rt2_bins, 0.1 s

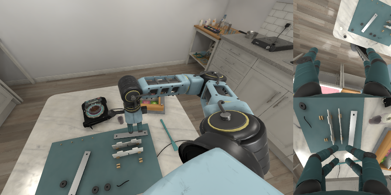R 346 -205 190, -1 -1 -100, 83 -56 0, 15, tips 19 -16 131, 19 15 131, -19 16 131, -19 -16 131. L 359 371 475, 0 0 -100, -19 -98 0, 112, tips 19 66 131, 19 -66 131, -19 -66 131, -19 66 131. Base. Head -43 46. Camera 112 -55 653, 51 -48 -71, -68 -73 0

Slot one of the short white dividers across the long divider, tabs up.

0 125 141 114 128 128 132 220 128 128 128 128 128 128 128 128 128 128 128 128 128 128 128 128 128 128 0 128 128 128 128 128 128 128 128 128 128 128 128 128 128 128 128 128
